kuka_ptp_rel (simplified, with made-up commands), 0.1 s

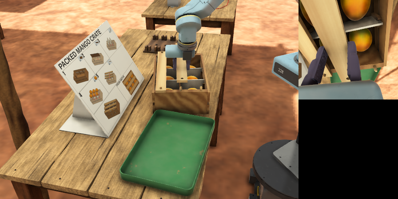R joints -1 43 -10 92 -18 56 -85, 607 -83 145, -6 -16 -99, -92 40 0, 37. Torso joints 530. Camera 1093 902 708, -27 -80 -54, -94 35 -4

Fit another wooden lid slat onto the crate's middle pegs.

PTP_REL {A1 -0.27, A2 0.48, A3 0.07, A4 -0.57, A5 -0.02, A6 0.17, A7 0.30}
GRIP(1.4)
